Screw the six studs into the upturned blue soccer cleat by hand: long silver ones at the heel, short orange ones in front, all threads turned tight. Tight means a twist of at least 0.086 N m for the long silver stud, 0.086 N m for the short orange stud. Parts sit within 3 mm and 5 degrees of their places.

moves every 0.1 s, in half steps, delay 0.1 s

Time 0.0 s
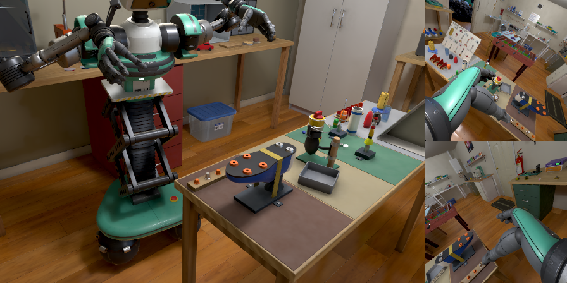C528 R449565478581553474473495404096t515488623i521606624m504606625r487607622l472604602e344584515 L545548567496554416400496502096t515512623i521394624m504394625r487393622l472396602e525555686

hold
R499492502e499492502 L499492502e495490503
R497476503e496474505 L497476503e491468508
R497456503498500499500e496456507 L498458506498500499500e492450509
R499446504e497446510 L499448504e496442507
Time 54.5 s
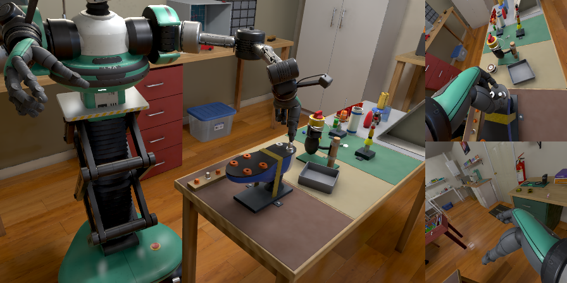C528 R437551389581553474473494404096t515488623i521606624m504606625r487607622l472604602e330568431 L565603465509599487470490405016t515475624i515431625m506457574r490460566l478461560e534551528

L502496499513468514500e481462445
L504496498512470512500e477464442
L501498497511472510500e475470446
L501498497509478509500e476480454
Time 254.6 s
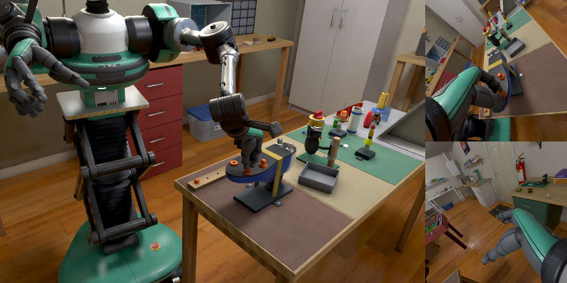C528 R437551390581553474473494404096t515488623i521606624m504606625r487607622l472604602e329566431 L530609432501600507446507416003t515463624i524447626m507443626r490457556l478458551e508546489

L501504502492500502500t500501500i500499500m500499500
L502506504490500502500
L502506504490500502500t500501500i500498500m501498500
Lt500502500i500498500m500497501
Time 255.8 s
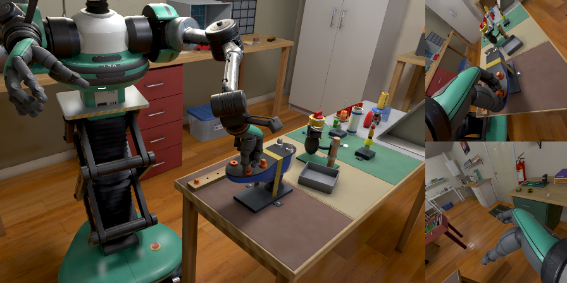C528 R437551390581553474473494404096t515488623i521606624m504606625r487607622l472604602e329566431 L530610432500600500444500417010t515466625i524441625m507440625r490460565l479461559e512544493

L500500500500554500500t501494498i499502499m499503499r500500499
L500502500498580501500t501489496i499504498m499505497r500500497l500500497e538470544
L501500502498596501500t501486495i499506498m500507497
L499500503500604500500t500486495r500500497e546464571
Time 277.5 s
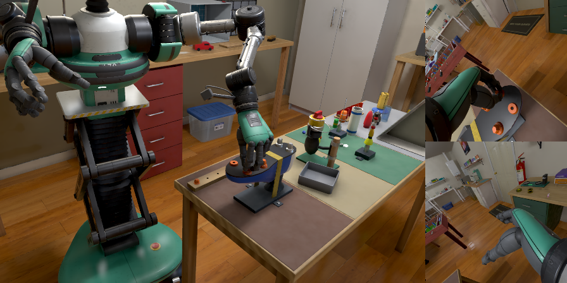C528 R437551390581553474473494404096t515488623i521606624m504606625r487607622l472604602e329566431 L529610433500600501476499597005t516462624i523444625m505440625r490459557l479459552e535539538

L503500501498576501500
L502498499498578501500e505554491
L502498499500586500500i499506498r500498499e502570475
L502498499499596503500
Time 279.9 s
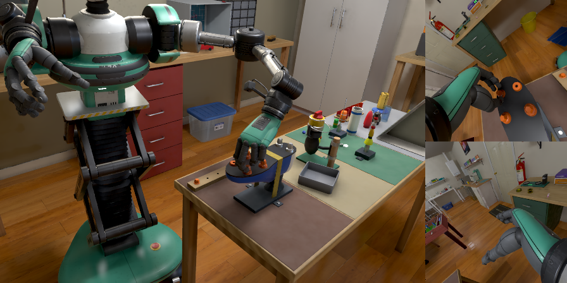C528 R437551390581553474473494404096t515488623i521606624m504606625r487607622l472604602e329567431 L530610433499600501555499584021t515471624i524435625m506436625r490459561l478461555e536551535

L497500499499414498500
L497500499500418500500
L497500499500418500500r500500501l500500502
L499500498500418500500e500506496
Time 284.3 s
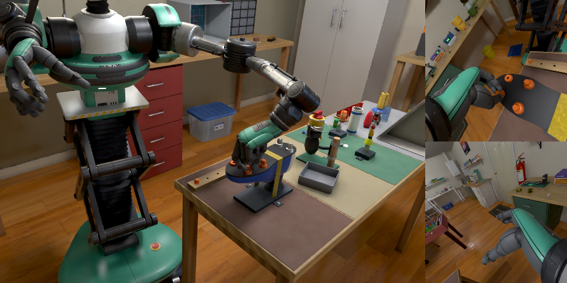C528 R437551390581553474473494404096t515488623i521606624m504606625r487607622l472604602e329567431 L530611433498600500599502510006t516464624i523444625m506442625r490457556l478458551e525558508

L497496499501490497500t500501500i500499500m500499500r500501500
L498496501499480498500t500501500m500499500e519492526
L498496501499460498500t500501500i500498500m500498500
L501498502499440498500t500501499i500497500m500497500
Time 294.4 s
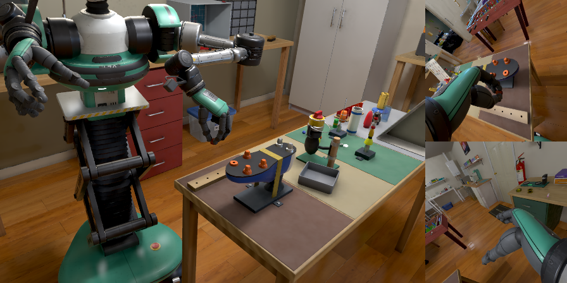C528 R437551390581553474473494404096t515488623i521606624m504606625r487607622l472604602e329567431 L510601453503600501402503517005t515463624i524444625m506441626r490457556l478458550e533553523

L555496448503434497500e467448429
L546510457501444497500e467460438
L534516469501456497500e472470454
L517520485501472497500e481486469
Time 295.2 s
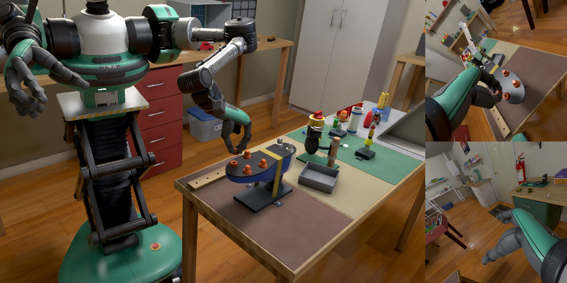C528 R437551389581553474473494404096t515488623i521606624m504606625r487607622l472604602e329567431 L522604442504600505407506463005t515463624i524444625m506441626r490457556l478458550e525543508

Le497488499
L500500500t500490497
hold
hold
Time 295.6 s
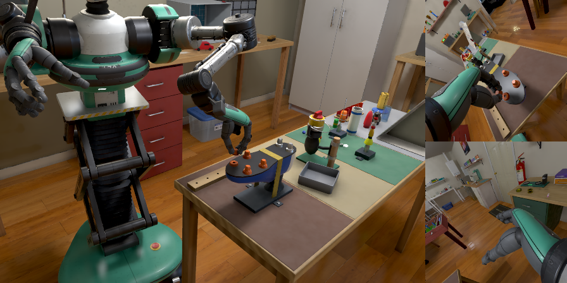C528 R437551389581553474473494404096t515488623i521606624m504606625r487607622l472604602e329567431 L522604442505600505407506463006t515463624i523443625m506441626r490457556l478458550e524541508

hold
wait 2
L500502500
L500506500e497492497
L500510500e497492497
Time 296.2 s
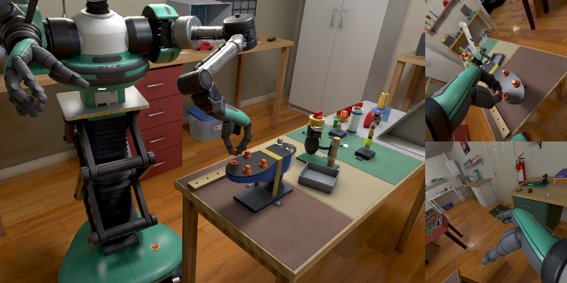C528 R437551389581553474473494404096t515488623i521606624m504606625r487607622l472604602e329567431 L522604442504600505407506463006t515463624i523443625m506441626r490457556l478458550e524541508

L500510500e497492497
L498512501e497492499
L497510499
L500512500
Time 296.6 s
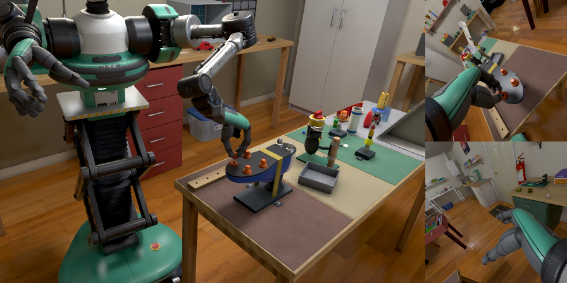C528 R437551389581553474473494404096t515488623i521606624m504606625r487607622l472604602e329567431 L521607442504600505407506463006t515463624i523443625m506441626r490457556l478458550e523539507

L500512500
L500510500
L500508500
L501506502
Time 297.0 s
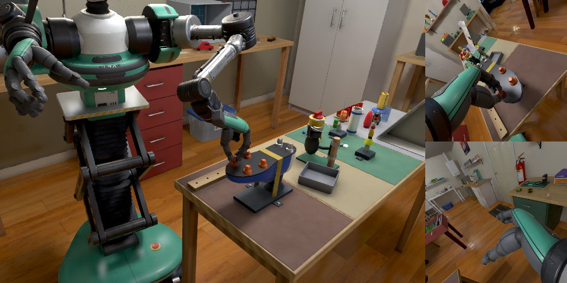C528 R437551390581553474473494404096t515488623i521606624m504606625r487607622l472604602e329567431 L521609442504600505407506463006t515464624i523444625m506442625r490457556l478458550e523540506

L500500500
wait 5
L503498501
Lt501487496i499504498m500507497
L501500502t501485495i499505498m500508497
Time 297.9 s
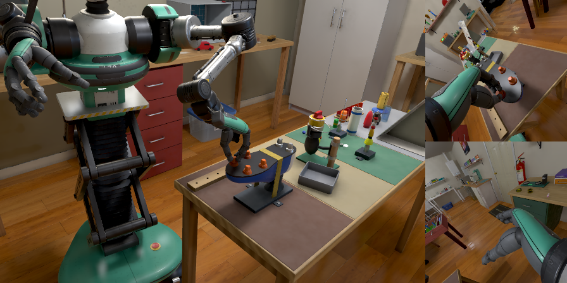C528 R437551389581553474473494404096t515488623i521606624m504606625r487607622l472604602e329567431 L521610442504600505407506463006t514464624i523444625m506442625r490457556l478458550e523541506

Lm500508496
hold
Lt501486495m500507496
Lt501485494m500508496
L503500501500502500500
L503500501499516503500
L501500502495532504500
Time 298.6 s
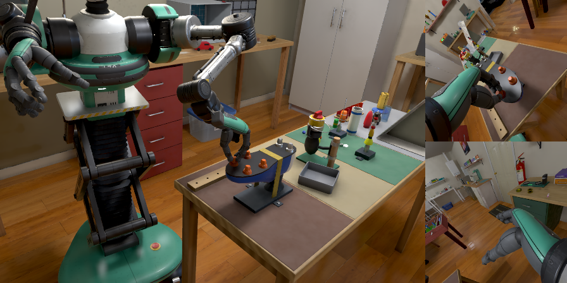C528 R436551389581553474473494404096t515488623i521606624m504606625r487607622l472604602e329567431 L521610442504600505406506467005t515464624i523444625m507442625r490457556l478458550e524540507

L501500502496556506500
L501500502496576506500e532488564
L502500504496592506500t501486496i499503499m499507497
L502500504497602508500t501484495i499504499m499508497e537496600
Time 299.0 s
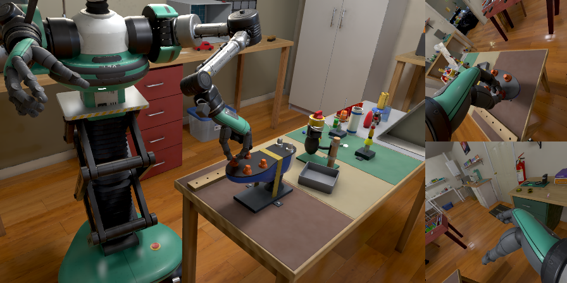C528 R437551390581553474473494404096t515488623i521606624m504606625r487607622l472604602e329567431 L521610442501600501401501516006t515464624i523444625m506442625r490457556l478458550e530539520

L502500504498608505500
L501500502499610503500i499505498
L501502502498610501500e518516591
L501502502498608501500
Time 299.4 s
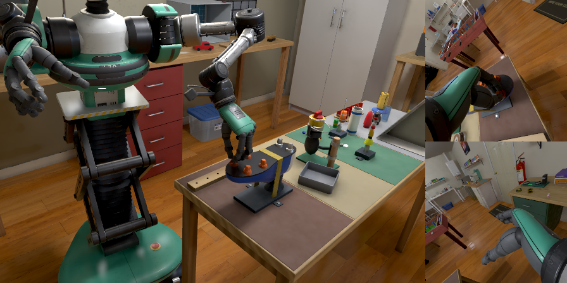C528 R437551390581553474473494404096t515488623i521606624m504606625r487607622l472604602e329567431 L521610442500600501434499575005t516463624i524444625m506443625r490457556l478458550e535540536

L501502502498598501500
L501502502501586502500
L501502502501580502500t499486495m500508496
L501502502499578503500
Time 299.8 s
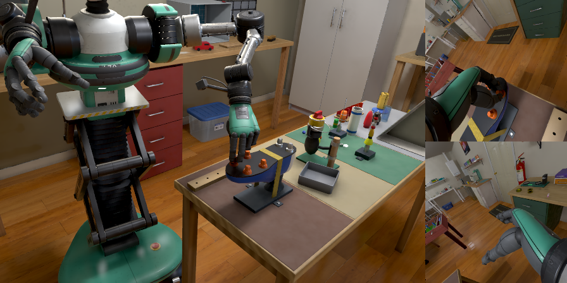C528 R437551390581553474473494404096t515488623i521606624m504606625r487607622l472604602e329567431 L522610443500600501502499600005t516463624i524444625m506442625r490457556l478458550e536543547

L501502502498578501500
L500500500498584501500e502538477
L500500500500594500500t501485495
L500502500501602502500
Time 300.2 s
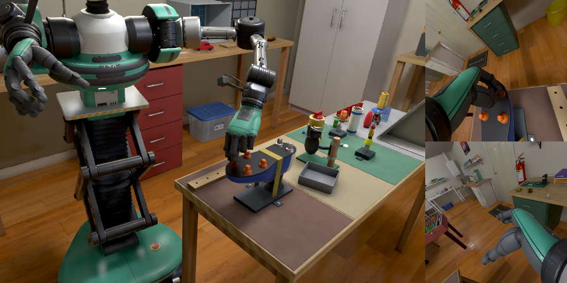C528 R437551390581553474473494404096t515488623i521606624m504606625r487607622l472604602e329567431 L522610443500600500551500586005t515463624i524444625m506442625r490457556l478458550e537547545

L500500500501608502500
L500500500498610501500
L498500501498610501500e471506394
L498498501500610500500
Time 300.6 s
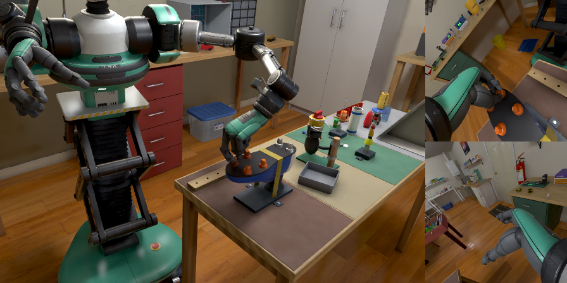C528 R437551389581553474473494404096t515488623i521606624m504606625r487607622l472604602e329567431 L522610443499600500596501526005t516463624i524444625m506442625r490457556l478458550e534553529

L497496499501612497500e449492391
L497496499501594497500
L498494501501554497500
hold
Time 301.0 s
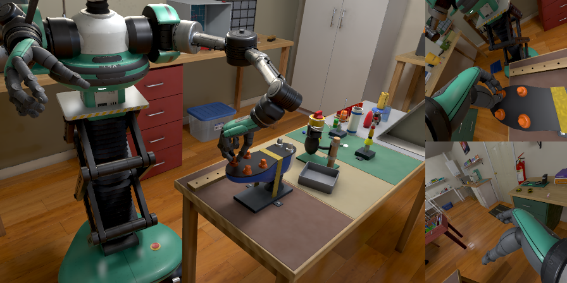C528 R437551389581553474473494404096t515488623i521606624m504606625r487607622l472604602e329567431 L522610442499600500590501456005t516463625i524444625m506443625r490457556l478458550e525553507

Lt500485494m500506497
hold
L499498503500500500500
hold
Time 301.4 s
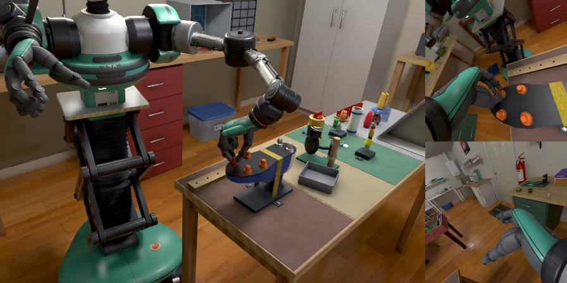C528 R437551389581553474473494404096t515488623i521606624m504606625r487607622l472604602e329567431 L522610442498600500589502455005t516464624i524444625m506443625r490457556l478458550e524553507

hold
Lt499486495m500505498
Lt500490497i499503499m500503499
L498496501501498497500t500497499i500501499m500501499
L498496501500494496500t500501500i500499500m500499500
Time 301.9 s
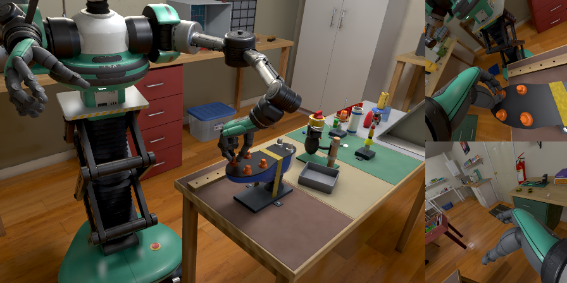C528 R437551389581553474473494404096t515488623i521606624m504606625r487607622l472604602e329567431 L522610442498600500589502455006t516464624i523444625m506443625r490457556l478458550e524553506

L500496500500488496500t500501500i500498500
L501496502501478497500t500501500i500497500m500498500
L501498502500458500500t500502500i500497500m500497500
L501500502499436498500t500505500i500495501m500494500r500501502l500501501
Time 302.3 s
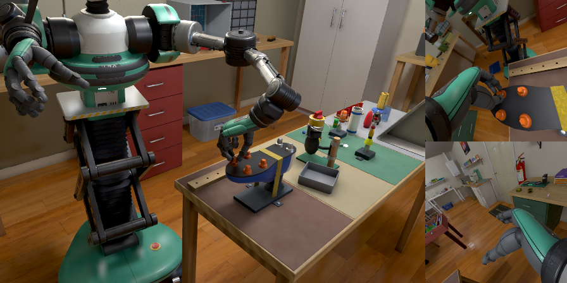C528 R437551389581553474473494404096t515488623i521606624m504606625r487607622l472604602e329567431 L522609442499600501593501462009t516467625i524442624m506442625r490457556l478458550e525553508

L501500502499414498500i500495500r500501504l500501503e540494581
L501498502500400500500i500496500r500502508l501502506
L501498502500392500500t499501499i500497500m501498500r500501506l500501504
L499498503500390500500t499500500e527490605
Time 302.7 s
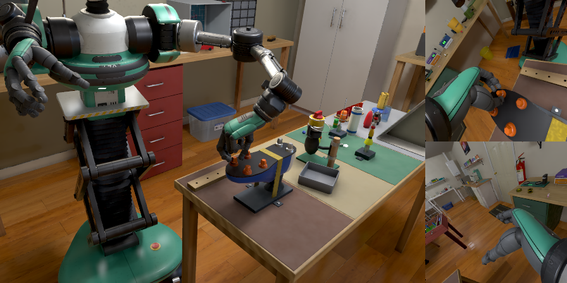C528 R437551390581553474473494404096t515488623i521606624m504606625r487607622l472604602e329567431 L522609442500600501596500527020t516471625i524437625m506436625r490459561l478460555e534552529

L499498503499390498500r500500502l500500502
L498498501497394499500r500500502e509480582
L497498499498404501500r500500502
L497498499498414501500r500500502l500500502
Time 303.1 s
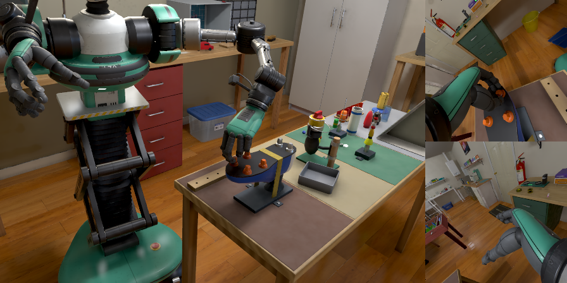C528 R437551390581553474473494404096t515488623i521606624m504606625r487607622l472604602e329567431 L522609443500600501550499586021t515471625i524435625m507435625r490459565l478460557e537548545

L497498499500418500500
L497498499500420500500
L499500498500418500500l501501501
L500500500499414498500
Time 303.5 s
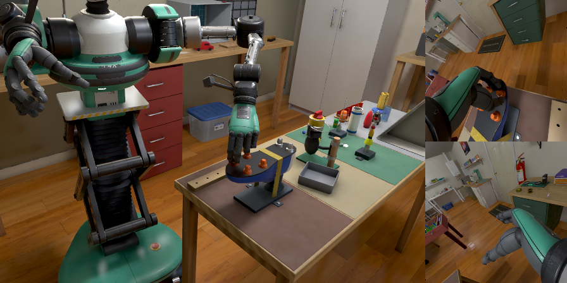C528 R437551390581553474473494404096t515488623i521606624m504606625r487607622l472604602e329567431 L521609443499600501494499600021t515471625i524435625m507435625r490460566l478460559e537546548

L499498498499406498500
L501498497502400499500e495486436
L503500497502394499500
L501500497501390497500
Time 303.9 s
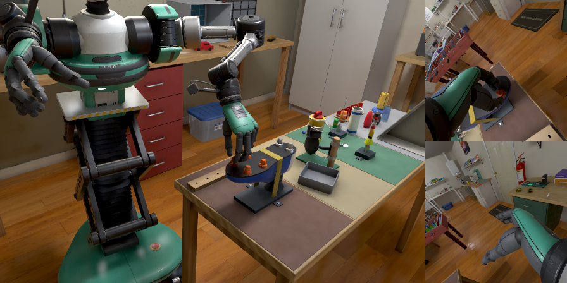C528 R437551390581553474473494404096t515488623i521606624m504606625r487607622l472604602e329566431 L521609442499600500433499574021t515471625i524435625m507435625r490460566l479461560e536544537

L499500498501388497500e473490395
Re500502500 L501500497502388499500
L501500497504390500500
L500506500504390500500e461512410
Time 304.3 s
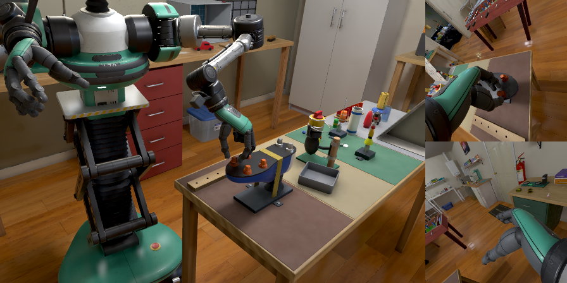C528 R437551390581553474473494404096t515488623i521606624m504606625r487607622l472604602e329567431 L522609442499600499400499505021t515471625i524435625m507435625r490460566l479461560e530545518

L500502500504390500500e452484416
L499502503504390500500e446460426
L501498502502390499500e445462433
L500498500499410498500
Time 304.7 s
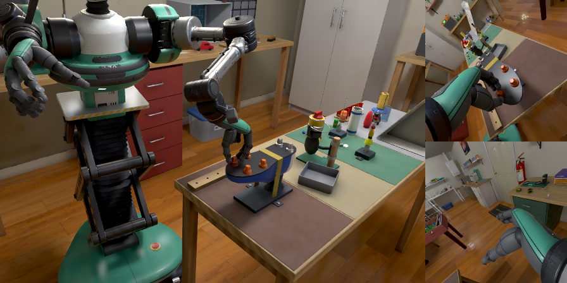C528 R437551389581553474473494404096t515488623i521606624m504606625r487607622l472604602e329567431 L522610442499600500420500440021t515471625i524435625m507435625r490460566l479461560e523541505

L500500500500450500500
hold
hold
hold
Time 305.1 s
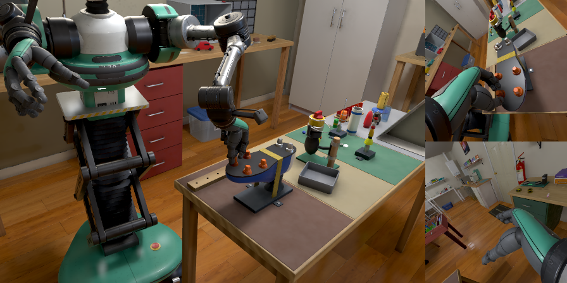C528 R437551389581553474473494404096t515488623i521606624m504606625r487607622l472604602e329567431 L522610442499600500452500412021t515471625i524435625m507435625r490460566l479461560e518540499

L498498501500504500500t500494499i500503500m500505500
L500500500500506500500
L500500500500506500500t500494500i500504500m500505500
L500500500500510500500t500499500i500504500m500505500e498488501
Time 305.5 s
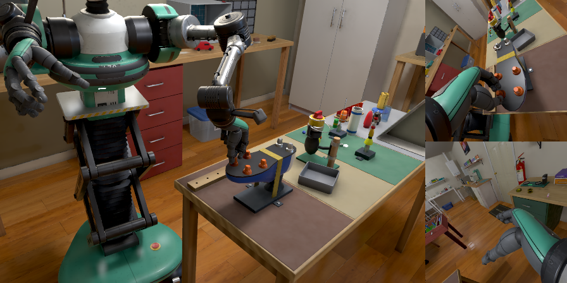C528 R437551389581553474473494404096t515488623i521606624m504606625r487607622l472604602e329567431 L522610442499600500449500414013t515467624i524438625m507439625r490460566l479461560e518540500

L500498500500528500500t500502500i500504500
L498500501500548500500i500504500m499500500
L499500503500576500500t500495499i500500499m500502499
L501500502500598500500t501489497i499502499m500504498r500500498l500500498
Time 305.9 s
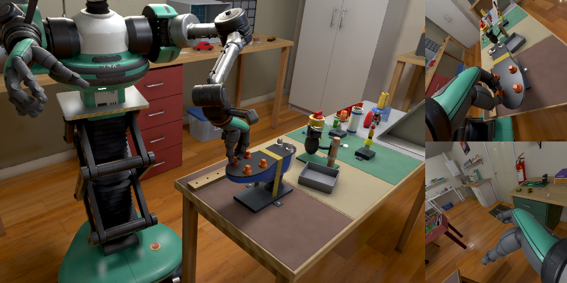C528 R437551389581553474473494404096t515488623i521606624m504606625r487607622l472604602e329567431 L522610442499600500434500425011t515468624i524442625m506442626r490460566l479461560e519537501

L500498500498610501500t502483495i499504498m500507497r500500497l501500497e533470562
L500498500498610501500t501483494i499505498m499508496
L498500501498610501500r500500497l501499497e536478582
L499500503500610500500t501485495r500500497e541502593
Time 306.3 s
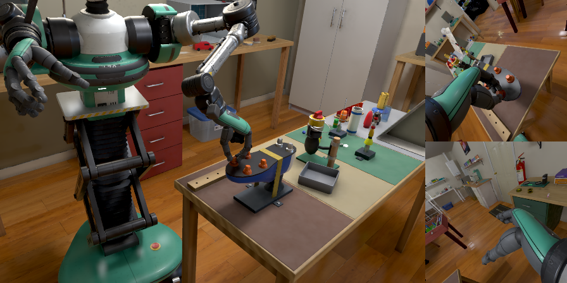C528 R436551390581553474473494404096t515488623i521606624m504606625r487607622l472604602e329567431 L521610442499600500401499490007t516464624i523443624m506443625r490460564l479461557e525532514

L499500503500612500500l500500498
L501500502498612501500t500486495i499505499r500500497l500500498
L499500503499610503500e529546601
L499500503499608503500t499486495r500500497l500499498
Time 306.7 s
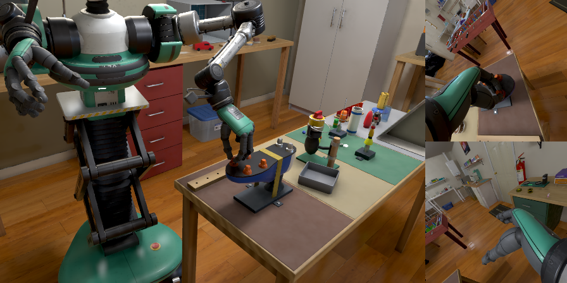C528 R437551390581553474473494404096t515488623i521606624m504606625r487607622l472604602e329567431 L521610442500600500431500572006t517463624i523443624m505442625r490460560l479460554e535537539

L501500502499598503500
L501500502498586501500
L501500502500580500500t498487496m500509496r500499498l500499499
L501500502500578500500
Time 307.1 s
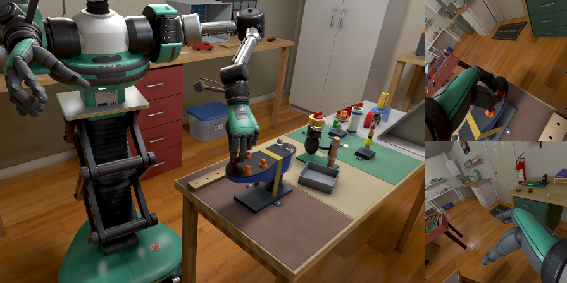C528 R437551389581553474473494404096t515488623i521606624m504606625r487607622l472604602e329567431 L521610443500600500492500600006t516463623i523442625m505442625r490460558l479459552e536541547

L500500500501576502500e503530492
L500500500499580503500t499487495r499499499l500499499e503542479
L500500500498590501500e502550462
L500500500498600501500
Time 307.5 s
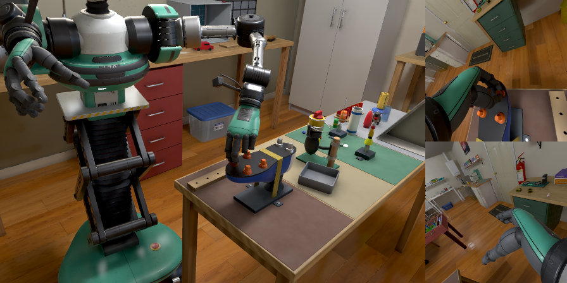C528 R437551390581553474473494404096t515488623i521606624m504606625r487607622l472604602e329567431 L522610443499600501547500588006t515463624i523443625m505442625r490459556l478458551e537549543

L500500500500608500500r500498499
L500500500500612500500
L500500500500612500500e471506394
L500500500500612500500
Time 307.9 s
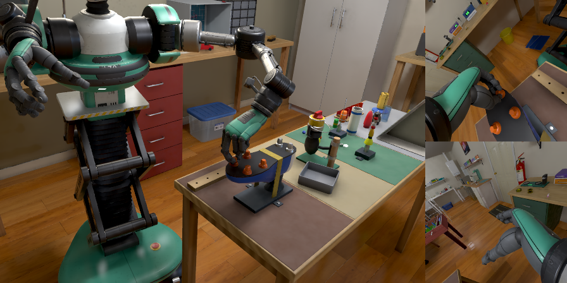C528 R437551389581553474473494404096t515488623i521606624m504606625r487607622l472604602e329567431 L522610443499600500595501531006t515463624i523443624m505442625r490457555l478458551e533554525

L500500500499612498500e453494394
L499500498499602498500
L499498498501564497500
hold
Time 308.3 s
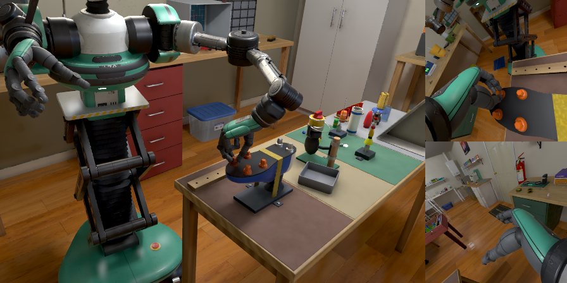C528 R437551389581553474473494404096t515488623i521606624m504606625r487607622l472604602e329567431 L522610442499600500591501459006t515464624i523444624m505443625r490457555l478458551e525553507

L498498501501504497500
hold
Lt500489497i500502499m500505498
L500498500501498497500t500497499i500501499m500501499
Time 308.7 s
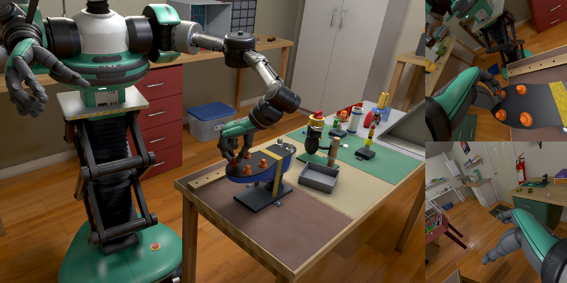C528 R437551390581553474473494404096t515488623i521606624m504606625r487607622l472604602e329567431 L522610442498600500589501455006t515464624i523444624m505444625r490457555l478458551e524553506

L500496500499494498500t500501500i500499500m500499500
L500496500499488498500t500501500i500498500m500498500
L501496502499478498500t500501500i500498500m500498500e513492518
L501498502501458497500t500502500i500497500m500497500
